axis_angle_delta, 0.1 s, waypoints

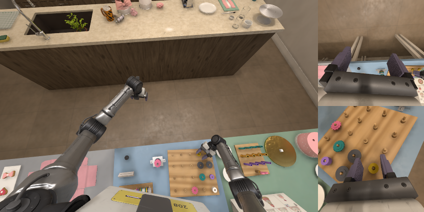R 223 -314 73, -61 51 -60, 64 77 0, 45. L 542 201 272, 0 0 -100, 0 -100 0, 94. Base. Camera 215 8 1002, 36 5 -93, 15 -99 0

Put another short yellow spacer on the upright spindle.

right position: 0.1 0.1 -2.6; rotation: 0.58 -0.39 -0.72 0.1
left position: -0.1 0.1 0.0
base: 0.0 0.0 0.0
